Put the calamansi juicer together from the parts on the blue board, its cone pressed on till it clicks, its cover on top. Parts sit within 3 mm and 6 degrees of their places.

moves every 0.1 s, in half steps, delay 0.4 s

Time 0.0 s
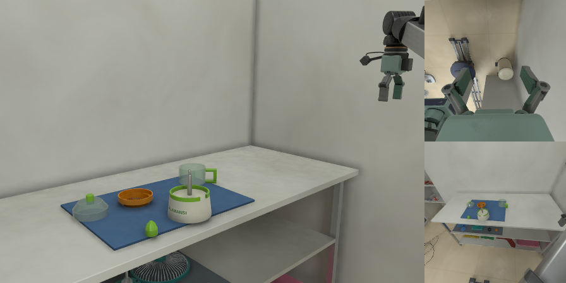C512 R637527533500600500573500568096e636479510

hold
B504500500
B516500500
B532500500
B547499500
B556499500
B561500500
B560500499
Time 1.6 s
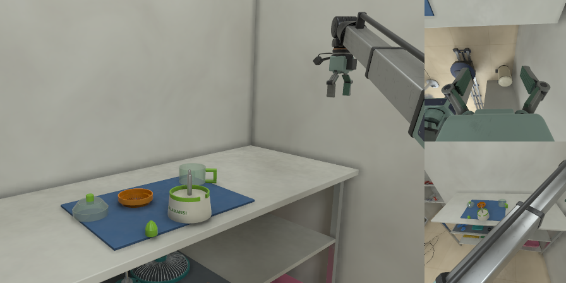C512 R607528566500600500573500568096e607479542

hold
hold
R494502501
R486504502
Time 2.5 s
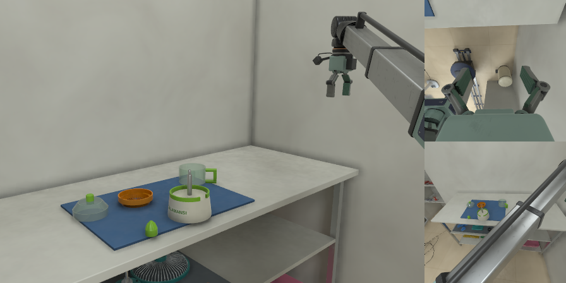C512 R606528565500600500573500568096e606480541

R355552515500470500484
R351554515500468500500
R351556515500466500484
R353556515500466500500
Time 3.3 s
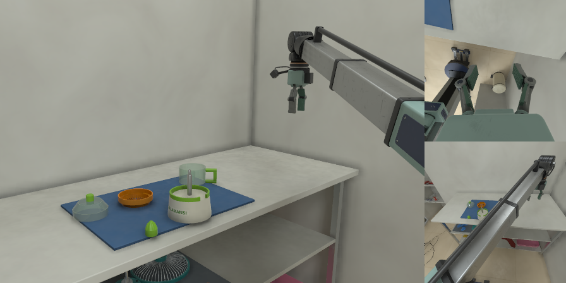C512 R568542569500600500553500585070e572492546

R357568514500466500500
R359570514500466500500
R361576514500466500500
R365580513500466500500
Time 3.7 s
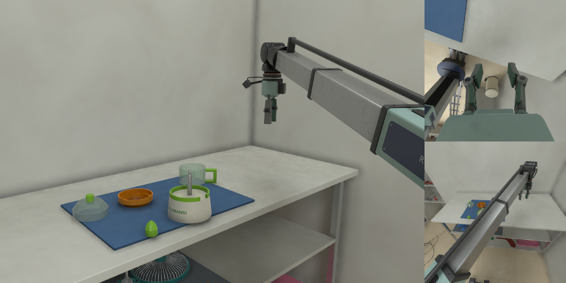C512 R546551572500600500537500593052e552500548

R366586511500466502500
R374594510500470502500
R384600511500472502500
R406602508500480500500
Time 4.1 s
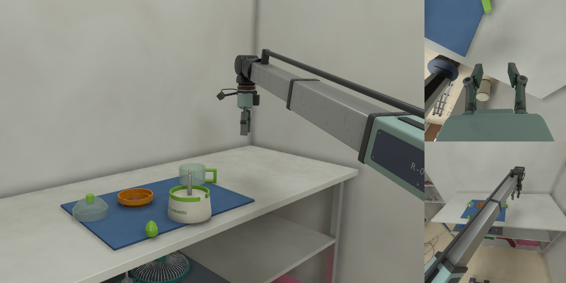C512 R524563574501600500520500598052e532510551

R432594507
R460574503502494500500
R480548503
R492526501
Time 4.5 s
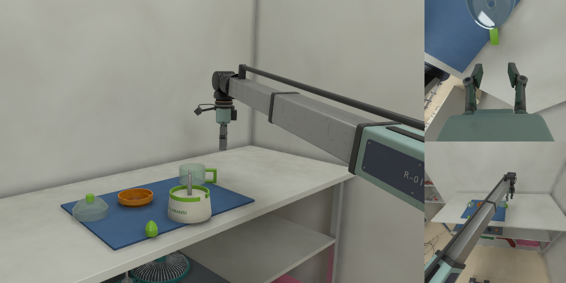C512 R506577576500600500505500600052e516523553

R498510500
hold
hold
hold
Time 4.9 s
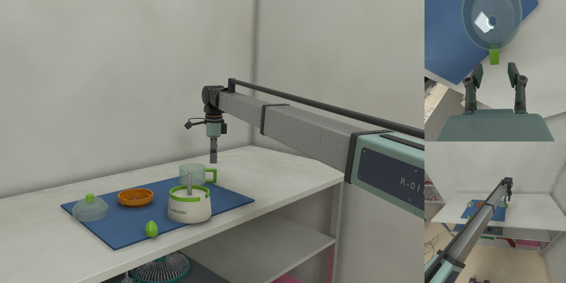C512 R501587576500600500502500600052e511532553

R500506500
R500514498
R500532498
R498548498498500500500
R500562498
R500566498
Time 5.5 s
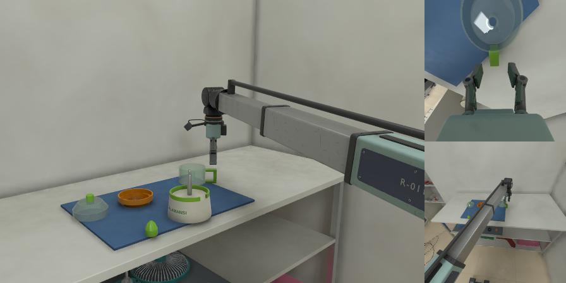C512 R501587576500600500502500600052e511533553

R500554498
R500538500
R500522500
hold
